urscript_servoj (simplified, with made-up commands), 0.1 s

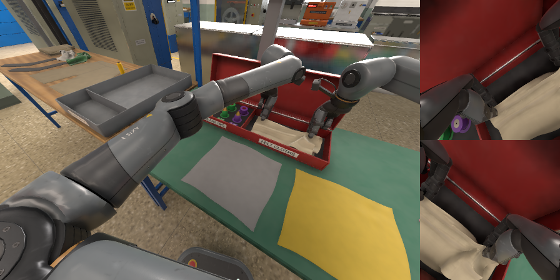R joints 85 73 -78 79 -87 81 -138, 597 -255 57, -39 13 -91, 87 -27 -41, 0, tips 17 36 124, 24 51 125, 6 50 125, -14 43 57. L joints 91 10 -60 47 73 -88 36, 659 -83 58, -40 11 -91, -87 26 41, 0, tips 17 -36 124, 24 -52 125, 6 -51 126, -14 -43 56. Torso joints 460. Base. Head 14 46. Camera 129 20 417, 68 17 -72, 25 -97 0
right: servoj([1.4812, 1.2753, -1.3585, 1.3810, -1.5135, 1.4057, -2.4141])
right: rq_move(255)
right: set_thumb([0.017, 0.036, 0.124])
right: set_index([0.024, 0.051, 0.125])
right: set_middle([0.006, 0.050, 0.125])
right: set_ring([-0.014, 0.043, 0.057])
left: servoj([1.5834, 0.1795, -1.0387, 0.8216, 1.2719, -1.5380, 0.6286])
left: rq_move(255)
left: set_thumb([0.017, -0.036, 0.124])
left: set_index([0.024, -0.052, 0.125])
left: set_middle([0.006, -0.051, 0.126])
left: set_ring([-0.014, -0.043, 0.056])
set_torso([0.460])
set_base([0.000, 0.000, 0.0000])
set_head([0.2490, 0.7981])

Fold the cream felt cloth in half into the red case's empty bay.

right: servoj([1.4810, 1.2731, -1.3588, 1.3781, -1.5143, 1.4051, -2.4148])
right: set_thumb([0.018, 0.053, 0.118])
right: set_index([0.023, 0.041, 0.121])
right: set_middle([0.006, 0.043, 0.121])
right: set_ring([-0.013, 0.043, 0.056])
left: servoj([1.5833, 0.1795, -1.0391, 0.8221, 1.2709, -1.5369, 0.6292])
left: set_thumb([0.019, -0.054, 0.118])
left: set_index([0.023, -0.042, 0.121])
left: set_middle([0.006, -0.042, 0.121])
left: set_ring([-0.013, -0.042, 0.057])
set_base([0.000, 0.000, 0.0001])
